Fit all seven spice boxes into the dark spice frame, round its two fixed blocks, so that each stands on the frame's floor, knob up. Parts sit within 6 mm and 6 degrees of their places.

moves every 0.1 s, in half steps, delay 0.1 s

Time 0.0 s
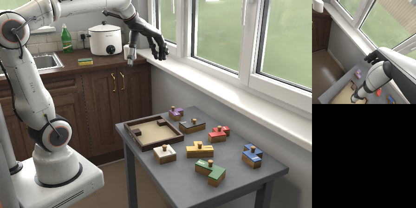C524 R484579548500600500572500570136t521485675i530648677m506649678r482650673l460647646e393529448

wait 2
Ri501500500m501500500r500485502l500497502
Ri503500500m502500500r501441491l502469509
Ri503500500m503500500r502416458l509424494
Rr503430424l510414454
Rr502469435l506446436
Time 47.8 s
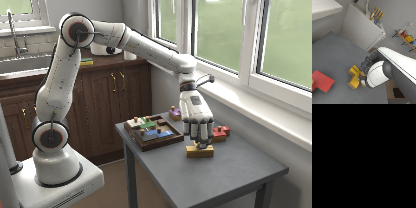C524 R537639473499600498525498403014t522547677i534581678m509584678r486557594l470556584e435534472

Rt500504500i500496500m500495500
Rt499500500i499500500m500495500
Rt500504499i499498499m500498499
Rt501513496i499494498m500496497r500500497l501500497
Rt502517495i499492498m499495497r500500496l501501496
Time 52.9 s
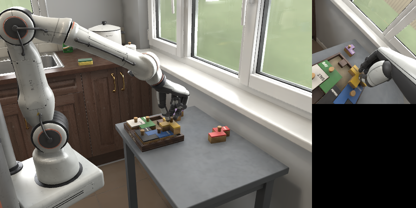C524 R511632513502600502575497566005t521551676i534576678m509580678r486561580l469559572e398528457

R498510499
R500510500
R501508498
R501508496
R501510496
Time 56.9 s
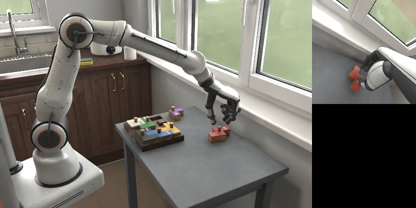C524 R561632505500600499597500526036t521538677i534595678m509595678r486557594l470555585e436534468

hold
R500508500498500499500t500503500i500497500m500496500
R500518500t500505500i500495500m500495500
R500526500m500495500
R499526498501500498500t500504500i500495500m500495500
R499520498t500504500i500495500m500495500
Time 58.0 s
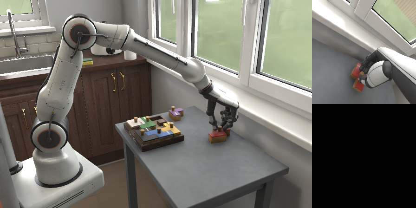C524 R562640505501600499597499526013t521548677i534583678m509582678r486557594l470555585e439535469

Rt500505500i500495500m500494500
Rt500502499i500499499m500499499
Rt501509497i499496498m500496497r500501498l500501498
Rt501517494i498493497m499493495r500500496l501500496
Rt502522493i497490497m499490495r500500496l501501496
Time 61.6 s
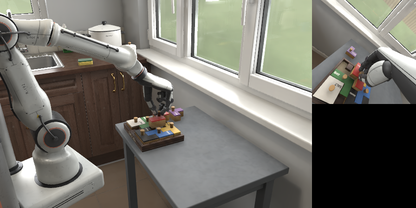C524 R498628519505600500589496545005t522552676i534580678m509577678r486561579l469559572e387530448

R500510500
R500510500501500498500
R501508498
R499508498
R499510498
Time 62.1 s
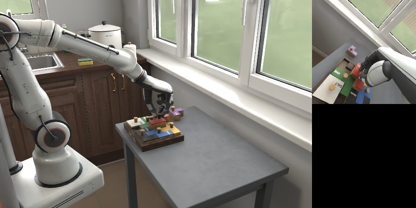C524 R498631519505600499589495546005t522552676i534580678m509577678r486561579l469559572e387530449

R501510498
R501510498t499513496m500496498
R500510500
R500510500
R500510500
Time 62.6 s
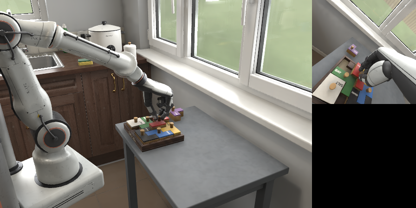C524 R498634519505600499589495546005t521552676i534580678m509577678r486561579l469559572e388529449

R500510500
R500510500
R500508500
R500508500
R500508500
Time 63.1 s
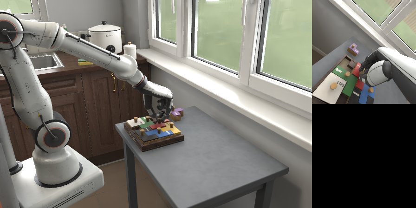C524 R498637519505600499589495546005t521552676i534580678m509577678r486561579l469559572e390529450

R500506500
hold
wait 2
R501500498t500506498i499495498m500498499
Rt500499500i500499500m500499500
Ri500501500m500501500
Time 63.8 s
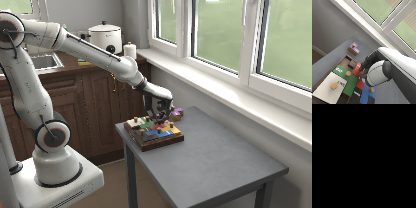C524 R498638519505600499589495546006t521552676i534580678m509577678r486561579l469559572e390529450

Rt500499500i500502500m500502500
Rt500499500i500503500m500503500
Rt500498500i500503500m500503500
Rt500495500i499505500m500509500r500497504l501498505
Rt500496500i499503500m500507500r500496505l500498505
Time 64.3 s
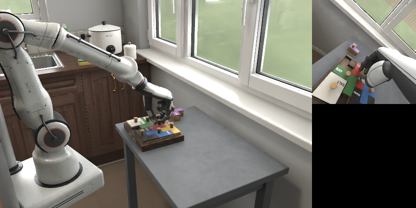C524 R498638519505600499589495546013t521548677i534584678m509581678r486561580l469559572e390529450

Rt500499500r500497509l501498508
R500498500t500498500i500502500m500503500r500499505l501498506
R500488500t500493500i500508500m500507500r500500504l500500504
R501478502t500492500m500508500r500500503l500500502
R505466512r500500503l500500503
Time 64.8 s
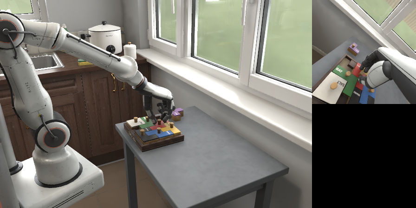C524 R498636520506600500589495546029t521541677i533591678m509592678r486557589l469556581e389529450

R512466531499500502500r500500503l501500502
R527478560499502504500r500500503l501500502
R540496584l501499501
R550504602501502504500
R550506608501504502500
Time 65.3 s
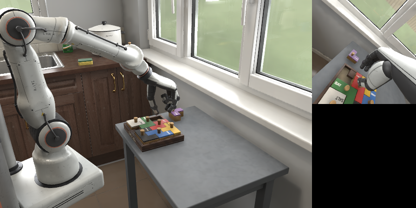C524 R505631534503600498589498545036t521538677i533595678m509596678r486557593l470556585e404527459

R546506601501504502500
R536506583
R525504557502502499500
R515502534502502499500
R507498512
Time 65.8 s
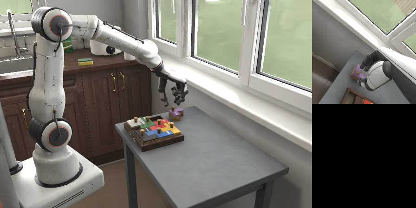C524 R515633557500600498591501542036t521538677i533595678m509596678r486557594l470555585e419530474

R501498502
hold
hold
hold
hold
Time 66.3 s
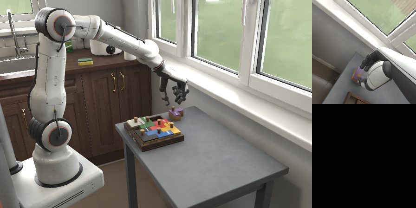C524 R516633558501600499591500542036t521538677i533595678m509596678r486557594l470555585e419530474

hold
R499498496
hold
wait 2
R501510498t500504500i500495500m500496500
R502520499t500505500i500494500m500495500
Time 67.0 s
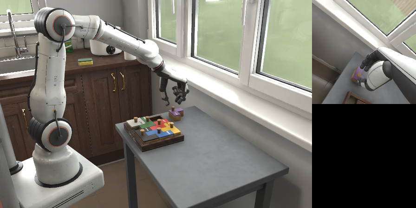C524 R516633558501600499591500542035t521538677i533594678m509595678r486557594l470555585e419530474

R503526497499502502500t500505500i500494500m500495500
R501524498t500504500i500494500m500495500
R499520498500500500500t500504500i500494500m500495500
R499512498t500504500i500494500m500495500
R501504498t500504500i500494500m500495500
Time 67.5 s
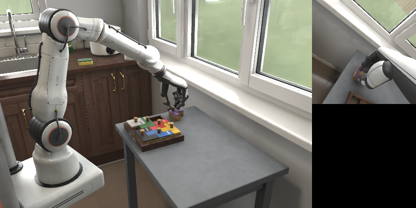C524 R516639557500600498591501541018t521546677i533584679m509586678r486557594l470555585e421531476

Rt500504500i500494500m500495500
Rt500505500i500493500m500495500
Rt500499500i500498499m500495500
Rm500495500
Rm500495500
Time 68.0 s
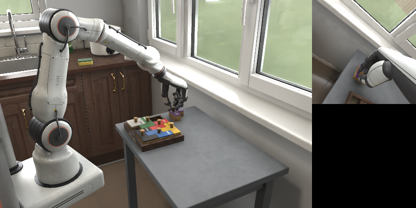C524 R516640557500600498591501541011t521547677i534579678m509578678r486557594l470555585e421531476

Rt501502500i500499500m500498500
Rt501511498i499495499m500498498r500500499l500500499
Rt502517495i499492497m500496496r500500496l501500496
Rt501517495i498492497m500494497
R498498499i498491497r500500496l501501496
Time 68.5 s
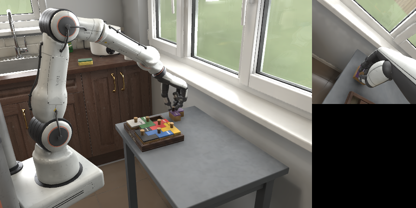C524 R516640557500600498591501541006t521550676i534578678m509576677r486557591l470555582e421531476

R498488499t501513496r500500496l501501496
R497474497t501512496i498491497m500495498r500500496
R490452493t501512497i498492497m500496498r500501496l500501497
R479438486r500501496l500501497
R457442469501500498500r499501496l500501497
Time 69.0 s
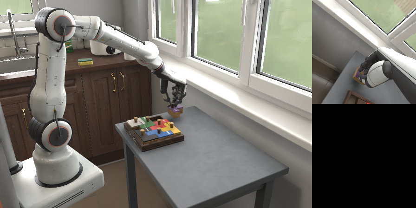C524 R514631556501600499591500541006t521549677i534578678m509576677r486557584l470557576e417529472

R434460454501498498500t501514496i498492497m499495498r499501496l500501497
R418480443501498496500t501515495i498491497m499494497
R415498442501498498500t501516495r500502498l500501498
R427506450500498500500l500501499
R446506464500498500500t502514496r500502499
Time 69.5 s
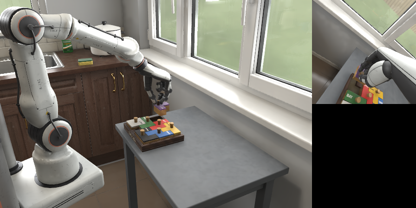C524 R496626544504600500590496542005t521550676i534578679m508576677r486559580l469559573e401528456

R467506478
R484506489
hold
R498502499t501510497i498492497m500497499r499501499
hold
